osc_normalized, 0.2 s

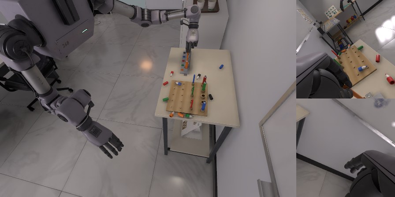R 380 -280 208, 0 0 -100, 100 0 0, 96, tips 15 -12 123, 26 105 124, 5 106 125, -16 106 122, -40 102 103. L 468 512 189, 0 -5 -100, -25 97 -5, 0, tips 15 -41 124, 21 -56 125, 5 -52 125, -12 -43 56, -28 -40 50. Base. Camera 726 -431 849, -36 52 -77, 88 46 -10

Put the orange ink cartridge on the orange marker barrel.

[0.000, 0.000, 0.000, 0.000, 0.000, 0.000, -1.00, 0.000, 0.000, 0.000, 0.000, 0.000, 0.000, 0.000, 0.000, 0.000, 0.000, 0.000, 0.000, 0.000, 0.000, 0.000, 0.003, 0.003, 0.017, 0.001, -0.003, 0.019, 1.00, -0.003, 0.050, 0.016, 0.003, -0.041, 0.013, 0.000, -0.018, 0.009, 0.000, 0.000, 0.000, 0.000, 0.000, 0.000, 0.000, 0.000, 0.000]
